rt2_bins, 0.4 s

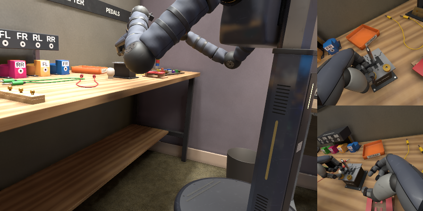R 561 39 894, -33 75 -57, 91 41 1, 17, tips 15 25 125, 15 69 125, 6 44 74, -10 40 66, -21 39 60. L 523 207 844, 10 -32 -94, -96 -28 0, 0, tips 18 -45 118, 15 -64 126, 6 -44 74, -9 -40 66, -21 -39 59. Base. Camera -368 846 882, 71 -67 -22, -67 -74 7

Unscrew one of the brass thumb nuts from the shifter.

0 128 128 128 128 128 128 211 128 128 128 128 128 128 128 128 128 128 128 128 128 128 128 128 127 128 127 128 127 241 128 120 128 128 128 128 128 128 128 128 128 128 128 128 128 128 128 128
